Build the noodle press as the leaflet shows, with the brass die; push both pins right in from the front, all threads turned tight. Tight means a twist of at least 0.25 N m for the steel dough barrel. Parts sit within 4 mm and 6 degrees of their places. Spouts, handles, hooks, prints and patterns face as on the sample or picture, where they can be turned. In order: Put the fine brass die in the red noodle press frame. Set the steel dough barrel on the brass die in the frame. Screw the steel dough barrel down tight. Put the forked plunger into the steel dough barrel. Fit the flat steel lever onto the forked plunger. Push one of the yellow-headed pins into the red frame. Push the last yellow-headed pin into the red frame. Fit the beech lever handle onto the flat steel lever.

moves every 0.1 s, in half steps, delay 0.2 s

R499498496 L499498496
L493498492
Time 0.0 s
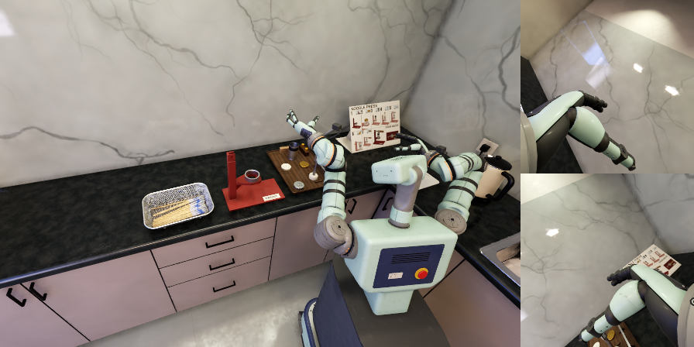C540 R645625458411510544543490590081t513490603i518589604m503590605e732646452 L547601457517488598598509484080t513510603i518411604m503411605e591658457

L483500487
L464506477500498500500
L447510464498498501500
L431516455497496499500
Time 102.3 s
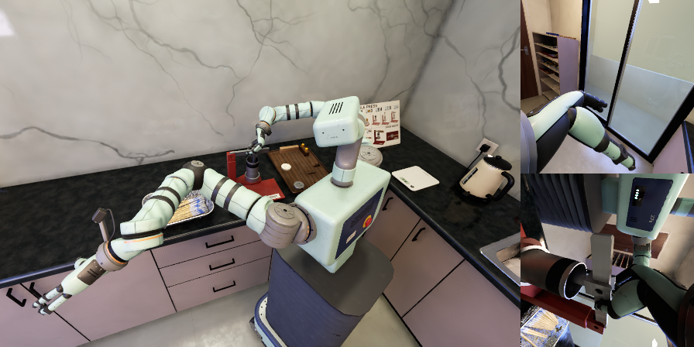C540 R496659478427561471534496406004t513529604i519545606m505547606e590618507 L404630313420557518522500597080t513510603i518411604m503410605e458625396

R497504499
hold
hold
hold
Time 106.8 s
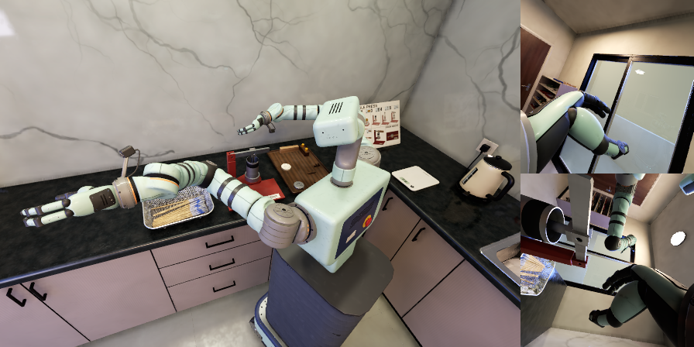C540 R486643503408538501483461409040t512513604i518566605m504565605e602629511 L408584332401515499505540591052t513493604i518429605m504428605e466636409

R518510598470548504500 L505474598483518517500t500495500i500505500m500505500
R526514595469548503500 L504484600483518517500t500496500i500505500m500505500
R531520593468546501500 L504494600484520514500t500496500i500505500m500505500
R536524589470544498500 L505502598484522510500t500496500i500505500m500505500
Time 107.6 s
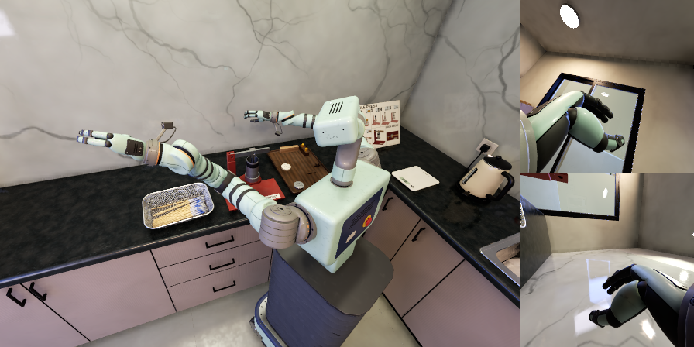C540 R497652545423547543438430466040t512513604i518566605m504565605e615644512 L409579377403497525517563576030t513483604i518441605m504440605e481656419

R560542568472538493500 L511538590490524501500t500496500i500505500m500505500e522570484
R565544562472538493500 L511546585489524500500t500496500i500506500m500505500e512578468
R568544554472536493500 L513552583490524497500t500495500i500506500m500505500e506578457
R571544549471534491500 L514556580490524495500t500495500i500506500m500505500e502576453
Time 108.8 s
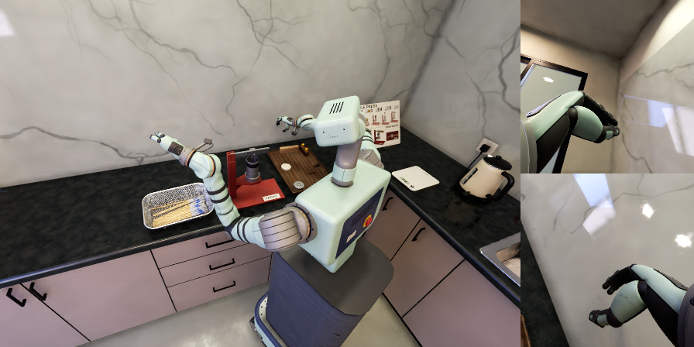C540 R549686580475590537439456566040t512513604i518566605m504565605e636649507 L423618434431516570557571541000t513467605i518458605m504458606e489696393

R590546495470528487500 L535580545492520484500t505468481i497523488m501511493e490526431
R588546492472526487500 L538582540492520484500t503475487i498518492m501508495e492522435
R583546487472524487500 L541584536493520481500t503484492i499513494m501505498e510524452
R576540486474520488500 L543584531493520481500t502494497i499506498m500502500e517522460
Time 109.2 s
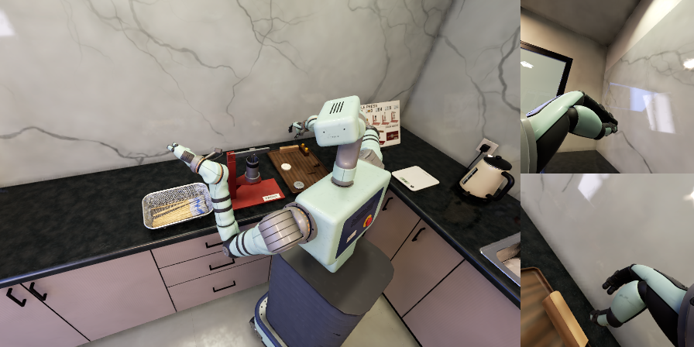C540 R570697579490598519453478585040t512513604i518566605m504565605e642645505 L432637446445527579571565527000t511460603i518460605m504460604e488703378

R565534485477516489500 L546584528493520481500t500502500i501500500m498499501e517522460
R550526484482514492500 L547584524494518479500e526522467
R532514489490510495500 L550584520494516479500t500501499m499498500e526518467
R516506492494504496500 L553582517494516479500e520514461
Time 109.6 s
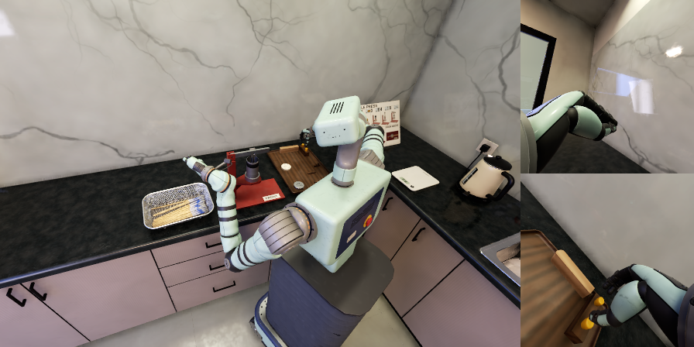C540 R584706576498600503464497593040t512513604i518566605m504565605e646643503 L442657453461537584582555514000t512464603i518458606m503460605e493708370

R506502494 L555582512494516477500e526516467
L558582509493516475500i500501500e534516471
L561580506493514475500e521510465
L563578503494514477500m500501500e521508463
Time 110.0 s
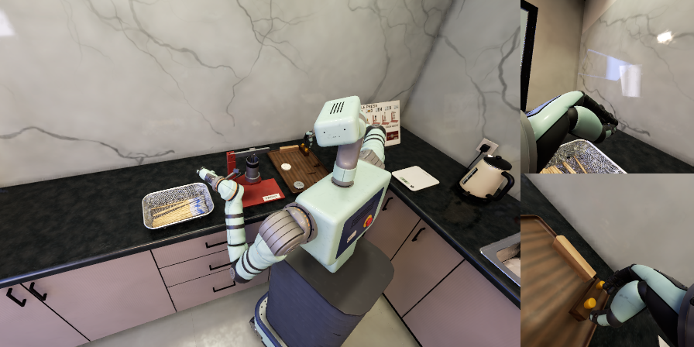C540 R587708575500600500465500594040t512513604i518566605m504565605e646643503 L454673456475545586590543503000t511465602i518458605m503458605e500712362

L565578498493514475500e535512466
L568574493493512475500i500501500e538510469
L569572490493512475500t501498500m501501500e528506465
L568568488492510473500e519504465
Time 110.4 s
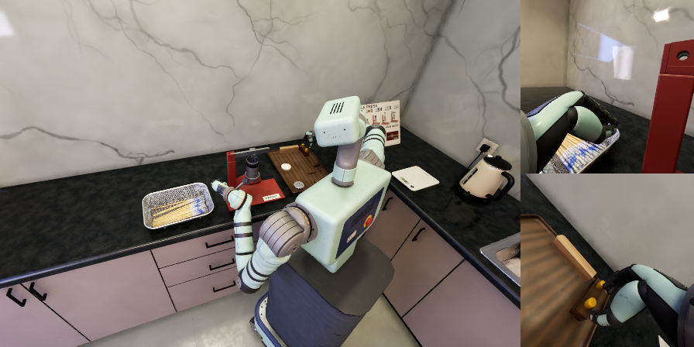C540 R587707575500600500465500594040t512513604i518566605m504565605e646643503 L471694457495553585597523491000t511465602i519459605m502459605e507714354

L564560488493508475500e521502471
L555550487494508479500e525502476
L541536490495506485500m500501499
R501496497 L525522493497504491500i499502499
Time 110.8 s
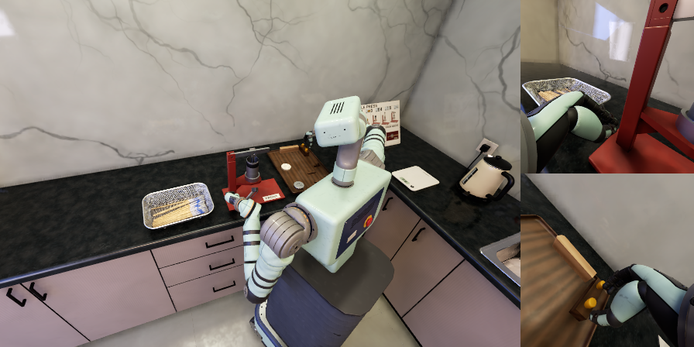C540 R587707575500600500465500594040t512513604i518566605m504565605e646643503 L483706455509556582599507485000t511464603i519458605m503459606e512715347

L511508496
hold
hold
hold
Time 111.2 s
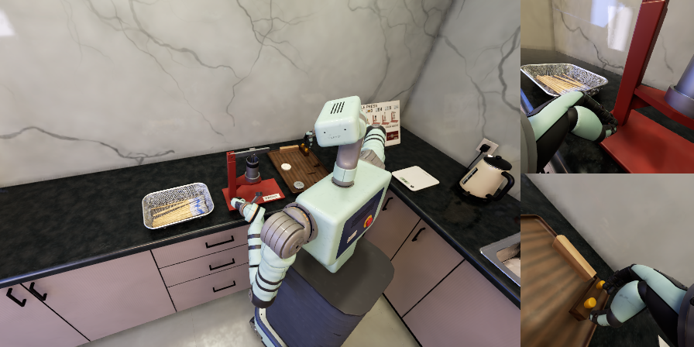C540 R587707575500600500465500594040t512513604i518566605m504565605e646643503 L488711454514557581598500483000t511464603i518458605m503459605e514715346

hold
R499496496 L499498496
R496494495 L498498494
hold
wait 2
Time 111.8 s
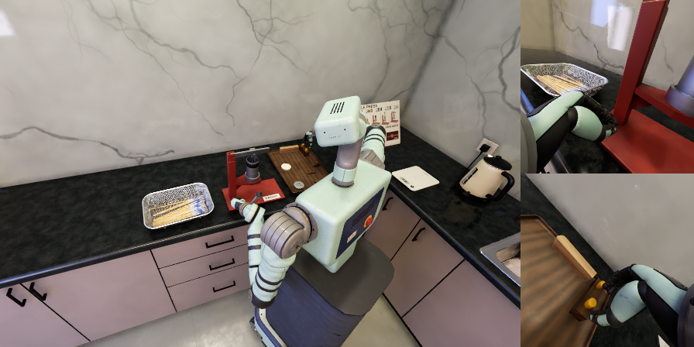C540 R586707575500600500465500594040t512513604i518566605m504565605e646643503 L488711453514557581598500483000t511464603i518458605m503459605e514715345

R499508498t500506500i500495500m500495500
R497522499
R497528499i500495500m500495500
R499526498t500504500i500495500m500495500
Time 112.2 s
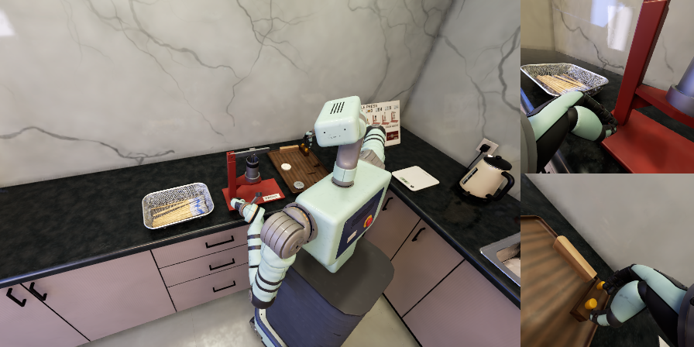C540 R586710575500600500465500594033t513517604i518563605m504562605e645645503 L488711453514557581598500483000t511464603i518458605m503459605e514715345

R499520498t500504500i500495500m500495500
R499512498i500495500m500495500
R501504497t500504500i500495500m499495500
Rt500504500i500495500m499495500
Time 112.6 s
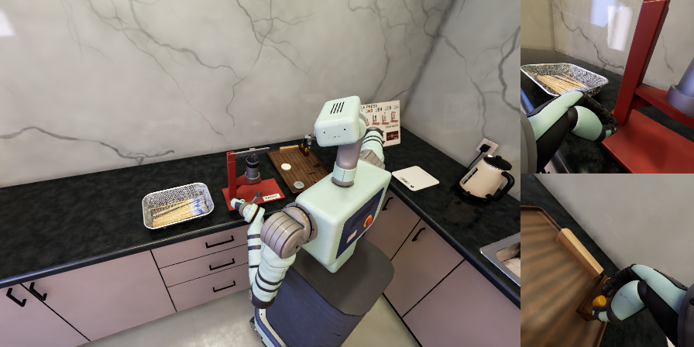C540 R586715575500600500465500594024t513520604i518558605m504557605e644648504 L488711453514557581598500483000t511464603i518458605m503459605e514715345

Rt500504500i500495500m500495500
R499496496t500504500i500495500m500495500
Rt500504500i500495500m500496500
Rt500501500i500497500m500499500
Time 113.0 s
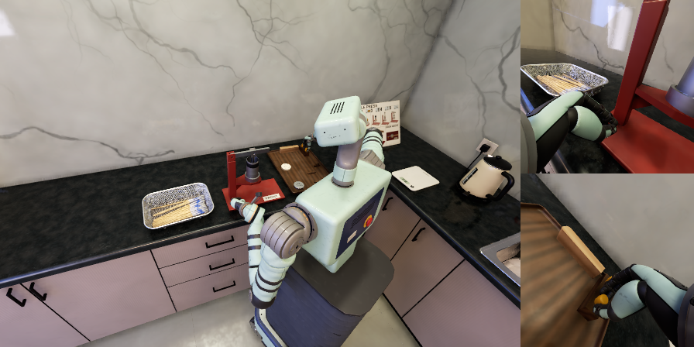C540 R586716575500600500465500594013t513525605i518551606m503550606e644648504 L488711453514557581598500483000t511464603i518458605m503459605e514715345

Rt500505499i499497499m500498499
Rt501511497i499494497m500496498
Rt501514495i499492496m500495497
Rt501511496i500493497m501496498
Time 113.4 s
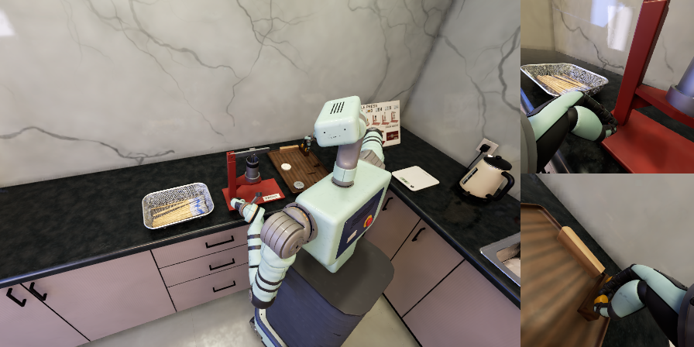C540 R586716575500600500465500594011t513526605i518549606m503549606e644648504 L488711453514557581598500483000t511464603i518458605m503459605e514715345

Rt501508497i500495498m501497498
R499490498m501497499
R499484498
R498470494
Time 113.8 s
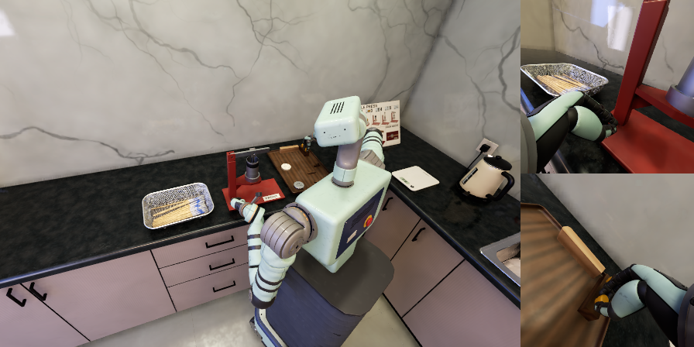C540 R586716575500600500465500594010t513527604i518549605m504549605e644648504 L488711453514557581598500483000t511464603i518458605m503459605e514715345

R494456489
R484444478502494495500
R472440463504488488500
R457440445508482482500m500496498
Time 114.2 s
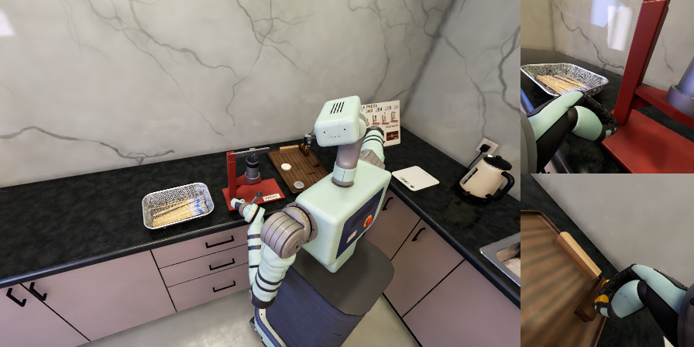C540 R585709574501600500465500594010t513527604i518549605m504549605e645643503 L488711453514558581598500483000t511464603i518458605m503459605e514715345

R445442430510476480500t500510497i499494498
R439444424511474477500t500512497i499493498m500495498
R436446421513472476500t501512496
R437446420515472478500i500492497 Li500501500
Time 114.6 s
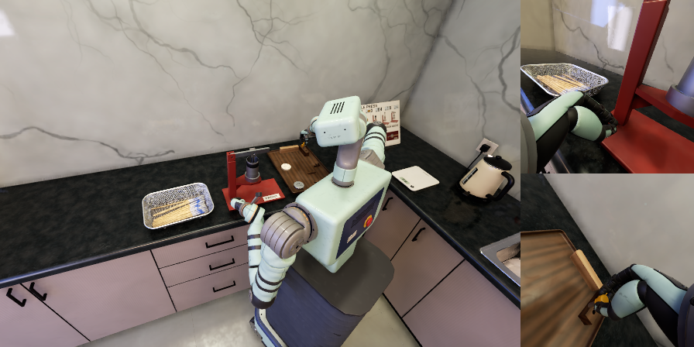C540 R575697562514599508451500587010t513527604i518549605m504549605e645638504 L488711453514557581599500483000t511464603i518458605m503459605e514715345

R437446419516472479500
R437448419518472479500
R437448419518474479500
R437448419519474481500
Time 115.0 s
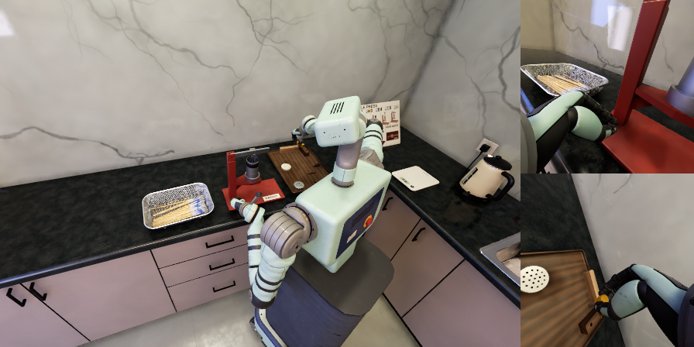C540 R562685546527593525434499575009t513527604i518548605m503549605e638637507 L488711453514557581599500483000t512464603i519458606m503459605e514715345

R437448420519472482500
R439446420522472484500 Li500502500
R441448419522474484500e422482513
R439448420522474486500t500510497i499494498
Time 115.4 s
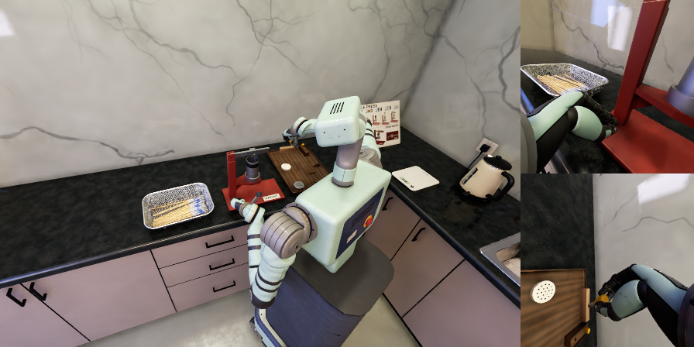C540 R546673527532582547418499557009t513527604i519548605m503549605e624637511 L488711453514557581599500483000t512464603i519458606m503459605e514715345

R439448420523472487500t500509497i499495498m500496498
R441450419523472487500t500508498i499496499
R441448419526474489500 Lt501498500
R441448419526474491500
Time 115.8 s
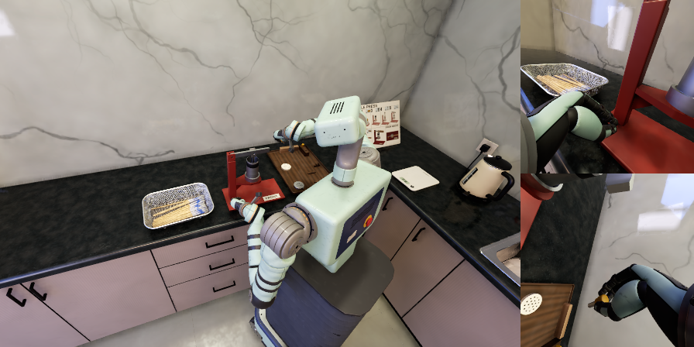C540 R535663513529570565409500541009t513527604i518549605m503549605e605631512 L488711453514557581599500483000t512464603i519458605m503459605e514715345

R443450418525472493500 Li499502500
R443454418526472495500 L500502500
R443460418526472497500 L498508505i499503499
R441470417528472496500e422466460 L496516512
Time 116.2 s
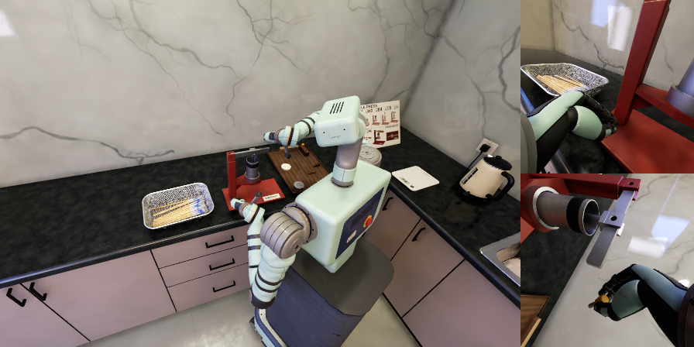C540 R521652496518554582402500522009t513527604i518549605m503549605e585623507 L488711453514557581599500483000t512464603i519458606m503459605e514715345

R441480417529470498500e421480452 L494522519
R440494415530470500500i499495498 L492526520
R440506415530470502500t500510497i499494498 L493526517
R441518417529470504500t500512496i499493497m501495498 L498522511
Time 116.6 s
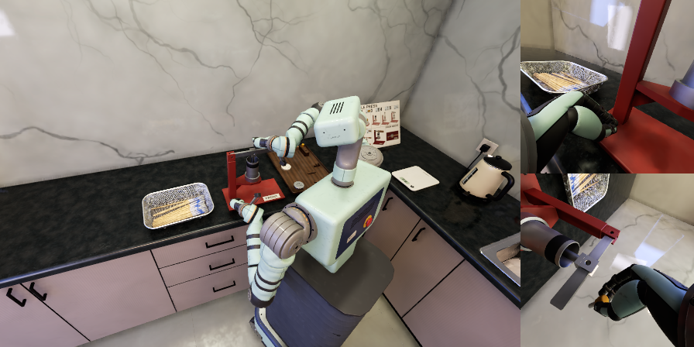C540 R505646476498531595400500498009t513527604i518549605m503549605e567618497 L486717457514557581599500483000t512464603i518459605m503459605e513715348

R444530420527470505500 L500518506
R450542431525472506500 L501514502i500501500
R454550444523476505500 L502512499
R464546464517480505500 L502512499
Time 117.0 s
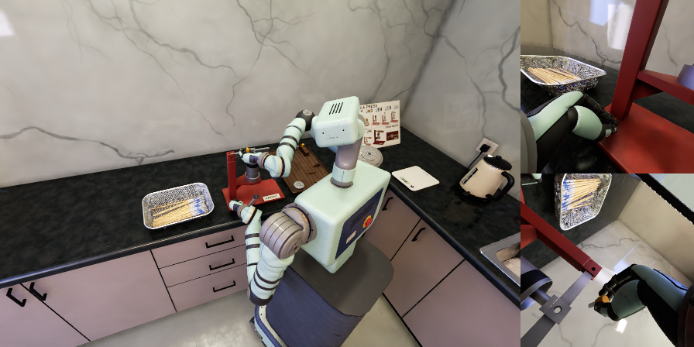C540 R491652459477510597403500476009t513527604i517549605m504549605e553625486 L486721459514557581598500483000t512464603i518458605m503459605e513715348

R471536485510486503500 L502516499
R481520500505492502500 L502518499
R491506510 Le494498496
R497500510t500510497i500495498 L504518499
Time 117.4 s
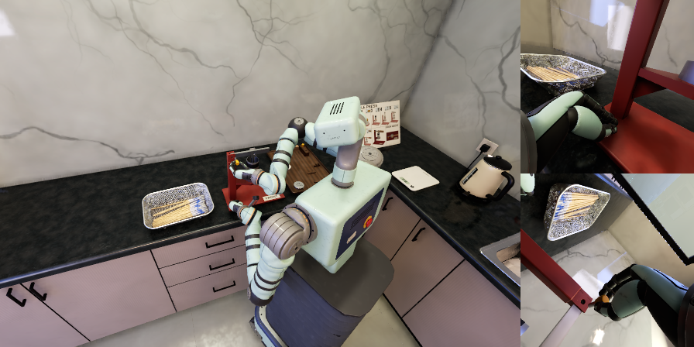C540 R484660454467500594406500467009t513527604i517549605m504549605e549627481 L485722459514556582598501483000t512464604i519458606m504460604e513715348

Rt500508498i500496499m500496498
hold
hold
hold
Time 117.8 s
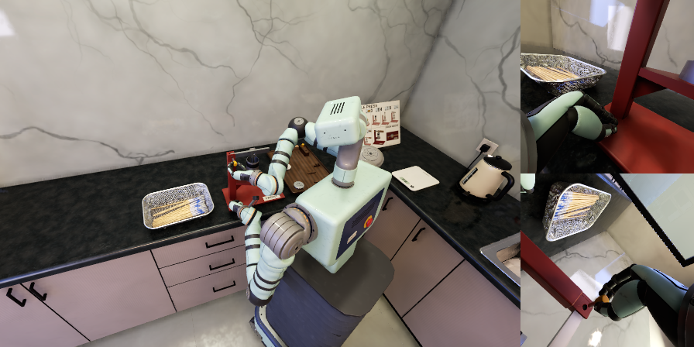C540 R483660455466500594406500466010t513527604i518549605m504549605e549627481 L485722459514556582598501483000t512464604i519458606m504460603e512715348

hold
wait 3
R501498504
hold
hold
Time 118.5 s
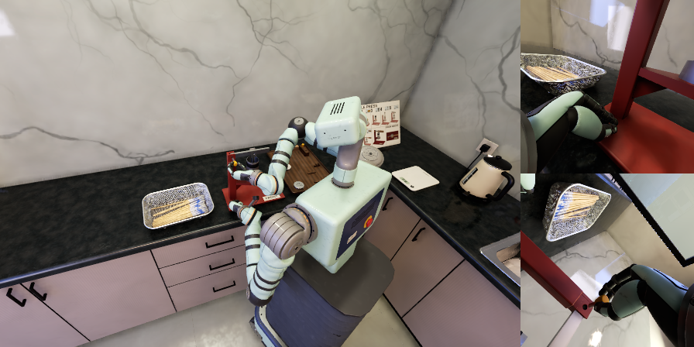C540 R483660456466500594406500466010t513527604i518549605m503549605e549626481 L485722459514556582598501483000t512464604i519458606m504460603e512715348

R502498499
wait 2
R499500504
R498502507
R497502510500498500500
R496500512
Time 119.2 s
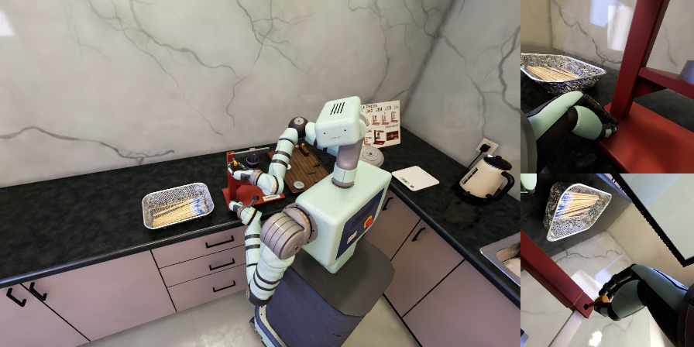C540 R483660456466500594406500466010t513527604i518549605m503549605e550627482 L485722459514556582598501483000t512464604i519458606m504459603e512715348

R496498512
R498498511 Li499502499
hold
Rt501509497
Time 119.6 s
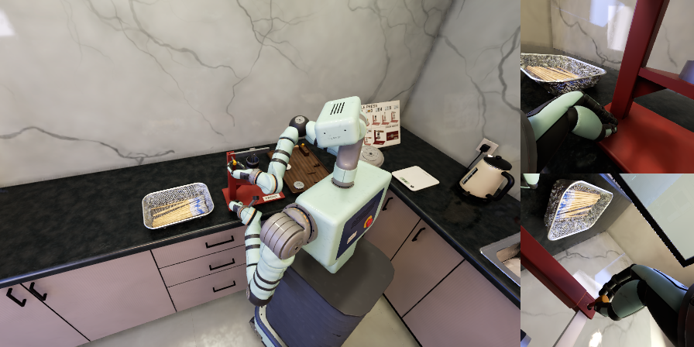C540 R482661459465500594406500465010t513527604i518549605m503549605e550625483 L485722459514556582598501483000t512464604i519458606m504459603e512715348

Rt501510497i500494498
Rt501509497i500495498
Rt501510497i499494498m500495498 Lt500499499
R499498504t501512496i499493498
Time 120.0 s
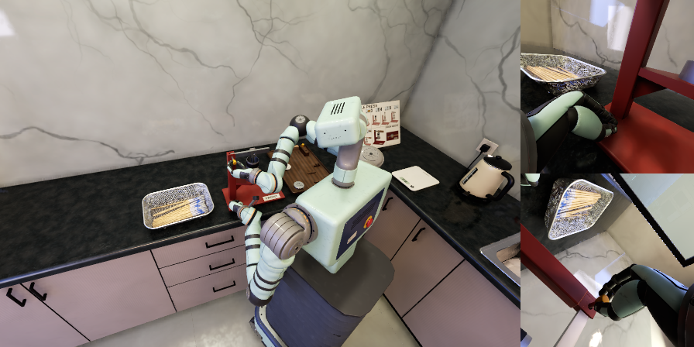C540 R482661459465500594406500465009t513527604i518549605m503549605e551625483 L485722459514556582598501483000t512464603i518458605m504459603e512715348

R497498510t501513496
R496498512t501515495i499491497m501494498
R495498517t501517494i499490496m501493497
R496498518t501519493i499489495
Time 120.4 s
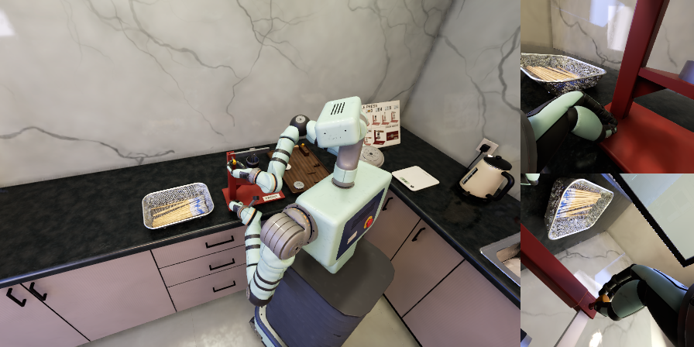C540 R482661460465500594406500465009t513528604i518548605m503549605e551625483 L486721459514556582598501483000t512465603i518458605m504459604e512715348

R494498519
R493498517
R493498517
R494496519 Lt500498500
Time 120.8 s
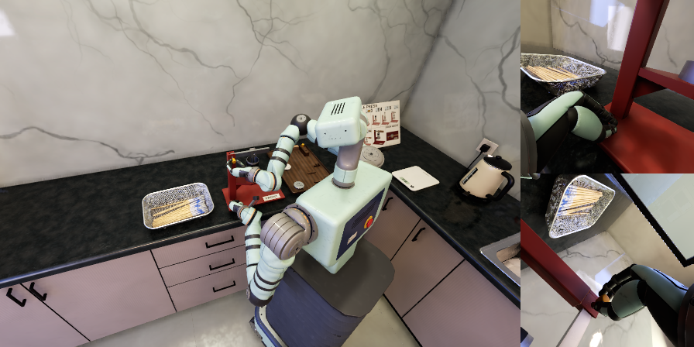C540 R481661462465500594406500465008t513528604i518548605m504549605e552624484 L486721459514556582598501483000t512465603i518458605m504459604e512715348

R494496519
R494498519
R494498519
R493498517
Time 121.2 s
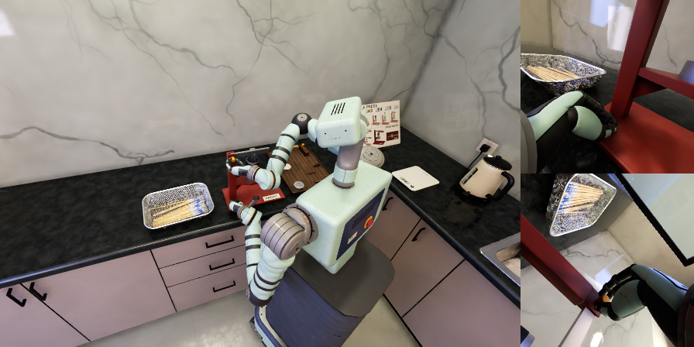C540 R480661464465500594406500465008t513528604i518548605m504549605e552623485 L486721459514556582598501483000t512465603i518458605m504459604e512715348

R495498515 Li500503499
R497498514
hold
hold
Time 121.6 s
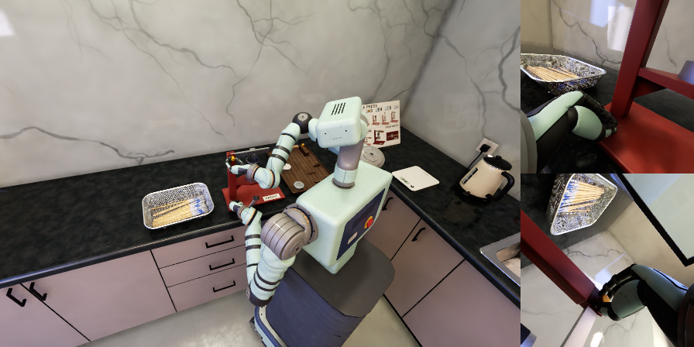C540 R480661465465500594406500465008t513528604i518548604m504549605e553623485 L486721459514556582598501483000t512465603i519458605m504458604e512715348

R497498510t501510497i500495498m500496498
R498498505t500501500i500500501m500499500
R499498503t500499500i500501500m500501500
R500500500t500499500i500501500m500502500
R501498497t500498500i500502500m500503500
Rt500498500i500503500m500503500
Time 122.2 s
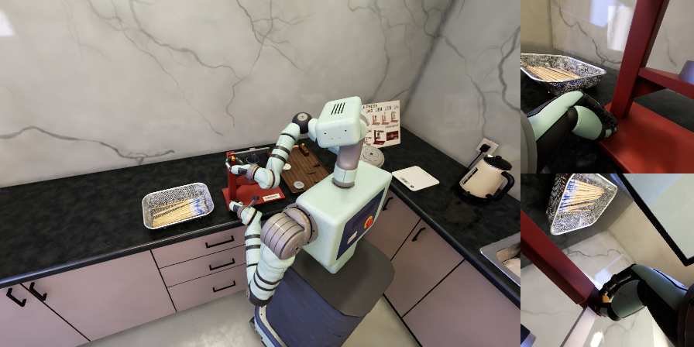C540 R480661465465500594406500465011t513526604i518549605m503550605e553623485 L485722459514556582598501483000t512465604i519458605m504459604e512715348

R502498499t500493500i500508500m500508500
Ri500508500
Rt500496500 Lt501498499
Rt500499500i500503500
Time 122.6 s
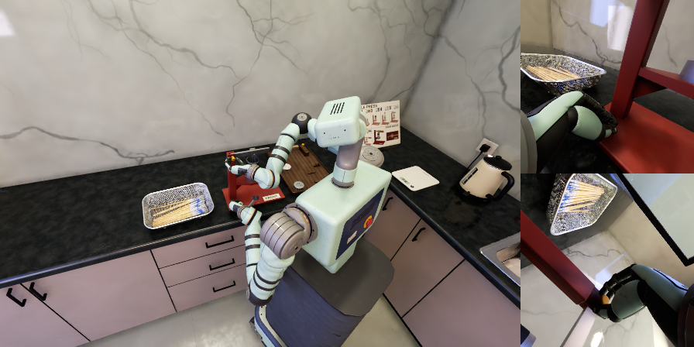C540 R480661465465500594406500465024t513520604i518556605m503557605e553623485 L485722459514556582598501483000t512465604i519458605m504460603e512715348

R502498495t500497500i500505500m500504500
R505498490t500494500i500507500m500507500
R509492484e496496495
R513480478500502500500
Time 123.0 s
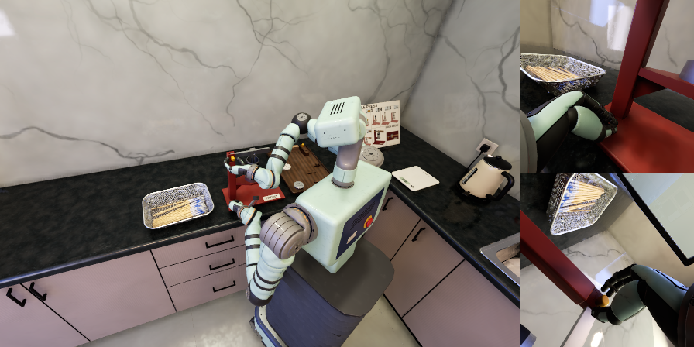C540 R480661464465500594406500465031t513518604i518561605m503561605e552624485 L485722459514556582598501483000t512465603i519458605m504460603e512715348

R520464484497506499500
R525450499492508496500
R533444522486512497500e526472520
R542446546482520496500
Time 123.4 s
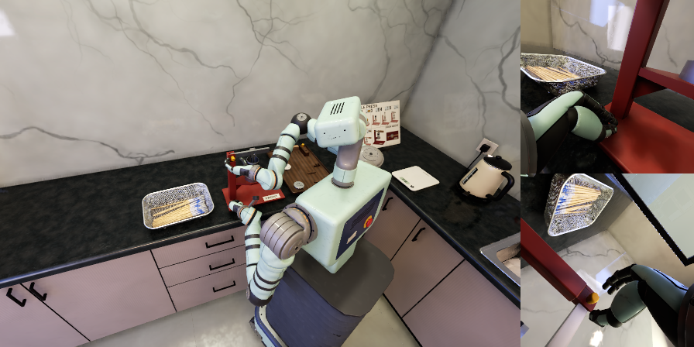C540 R485654461468503595405500468040t513513604i518565605m503566605e553622485 L485722459514556582598501483000t512465603i519458605m504460603e512715348

R549458565477524495500
R556476578475528494500e560486549
R560488585473530497500e562488543
R561496588470532498500e569492543
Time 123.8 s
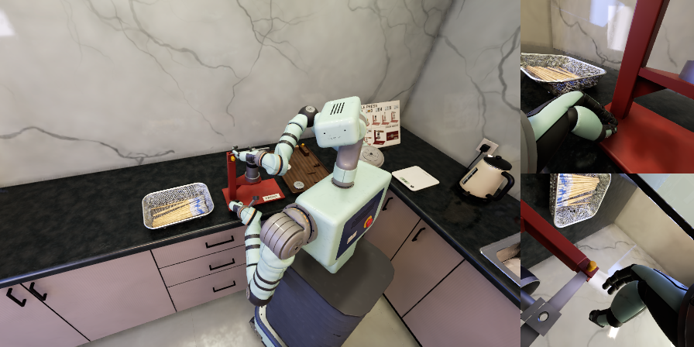C540 R496646474485520597401500485040t513513604i518565605m503566605e564617494 L485722459514556582598501483000t512465603i519458605m504460603e512715348

R561506588470532498500e572498542
R560514585470530500500e573504538
R558524583472530504500e574510535 L503518497t500498499
R557536582474528503500
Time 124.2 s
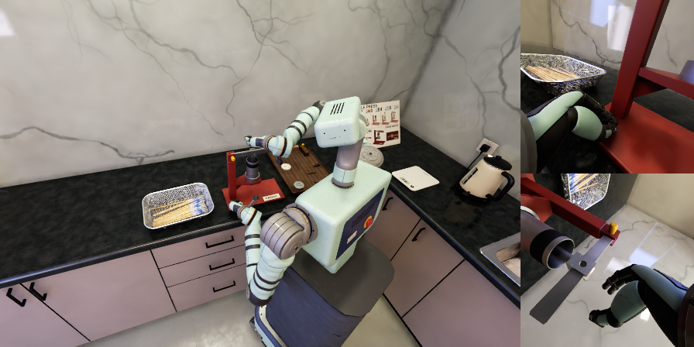C540 R510648492506542591400500507040t513513604i518565605m503566605e581616503 L485722459514556582598501483000t512465603i519458605m504460603e512715348

R556540580474528505500
R556542578474528505500
R556544580475528507500
R556544580476528509500
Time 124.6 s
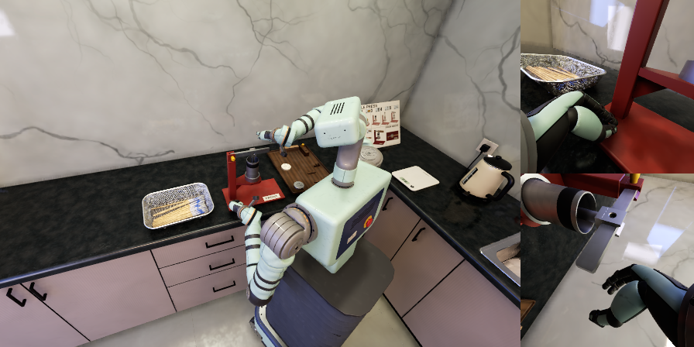C540 R522656508521558579403499526040t513513604i518565605m503566605e597621509 L485722459514556582598501483000t512465603i518458605m504459603e512715348

R556544580474526511500
R556544580474526511500
R556546578477526513500
R556546578479526514500
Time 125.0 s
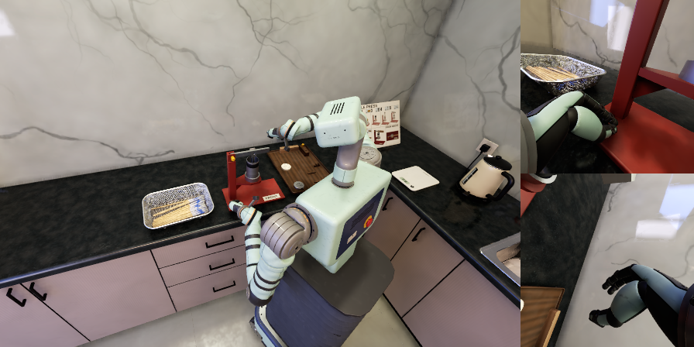C540 R536668527531575558412500547040t513513604i518565605m503566605e614626511 L485722459514556582598501483000t512465603i518458605m504459603e512715348

R558544579479526514500
R558544579478528516500
R558544579479528518500
R558546579481526518500
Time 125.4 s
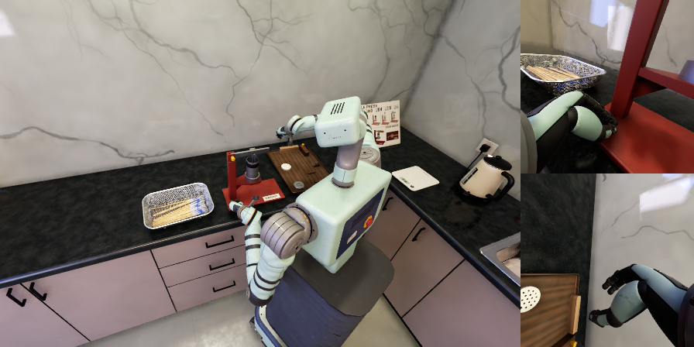C540 R549679544532587538424500565040t513513604i518565605m503566605e626630510 L485722459514556582598501483000t512465603i518458605m504459603e512715348

R558546579483526519500e529506492
R557544577484526521500e523510494
R559544576485526522500e519516495
R559548576485528522500
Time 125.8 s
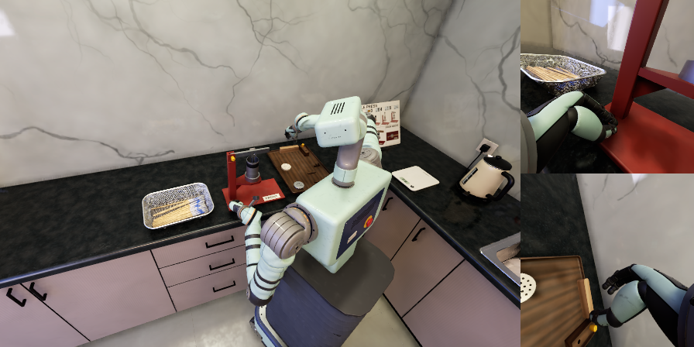C540 R562690561524595519438500579040t513513604i518565605m503566605e633632508 L485722459514556582598501483000t512465603i518458605m504459603e512715348

R559544576487526522500
R556544573488524521500
R548538563492522520500
R540532552493520517500
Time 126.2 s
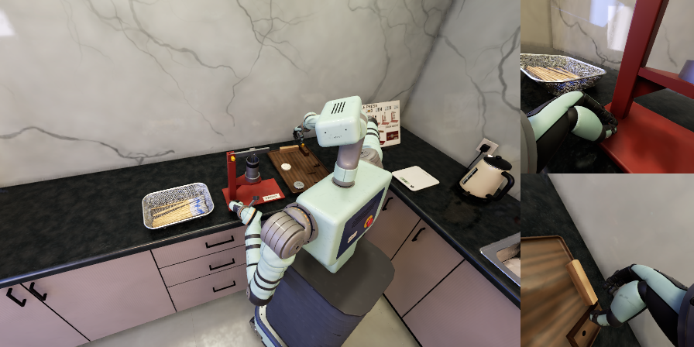C540 R575701578510599504455501589040t513513604i518565605m503566605e635637508 L486722459514556581598501483000t512465603i518458605m504459603e512715348

R528522537496514512500
R514512521498508507500
R505506509
R501500502
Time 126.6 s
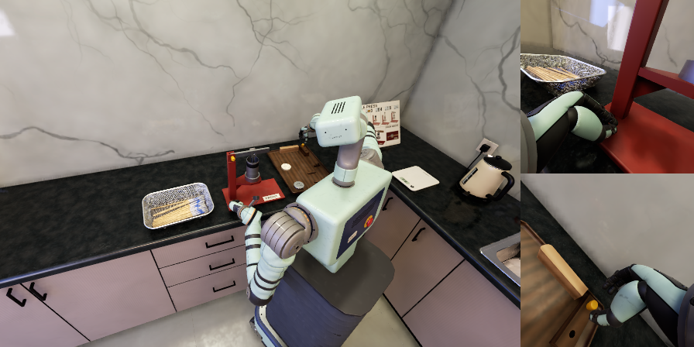C540 R582707587500600500465500594040t513513604i518565605m503566605e633642508 L485722459514556581598501483000t512465603i518458605m504459603e512715348

hold
hold
hold
hold
hold
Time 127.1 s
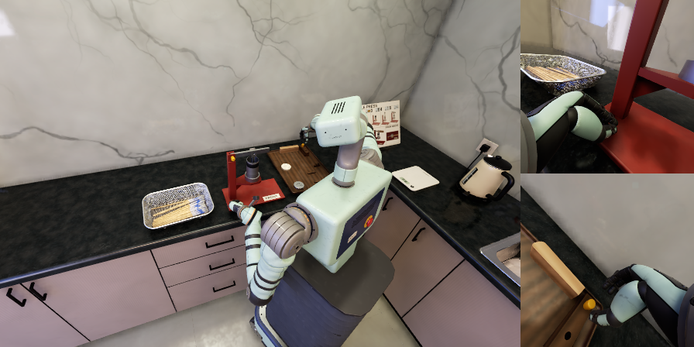C540 R582707587500600500466500594040t513513604i518565605m503566605e633643508 L485722459514556581598501483000t512465603i518458605m504459603e512715348

hold
R497498497
hold
R497496497
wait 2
R499510498t500504500i499497500m500498500
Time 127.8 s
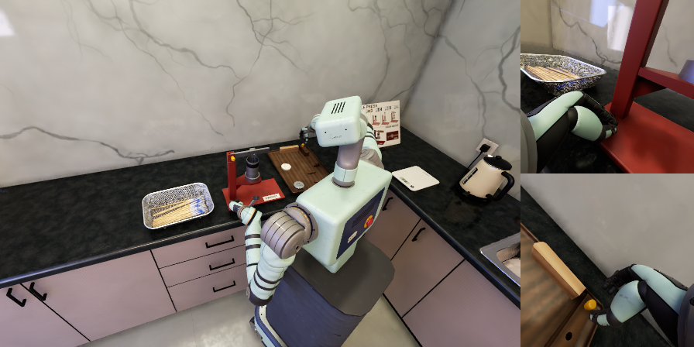C540 R582707587500600500465500594040t513513604i518565605m503566605e633643508 L485722459514556581598501483000t512465603i518458605m504459603e512715348

R499522498t500506500i499495500m500496500
R499528498m500496500
R497528499t500504500i500496500m500496500
R497524499t500504500i500496500m500496500
